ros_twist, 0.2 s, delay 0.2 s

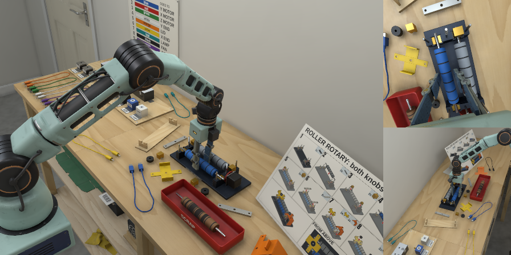R 624 23 50, 0 9 -100, 100 2 0, 40. Base. Camera -72 -739 888, 54 63 -56, 77 -64 2

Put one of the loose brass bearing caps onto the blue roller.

twist: {linear: {x: -0.027, y: -0.013, z: 0.098}, angular: {x: -0.04, y: 0.03, z: -0.78}}
gripper: {position: 0.034}
cmd_vel: {linear: {x: 0.000, y: 0.000}, angular: {z: 0.00}}
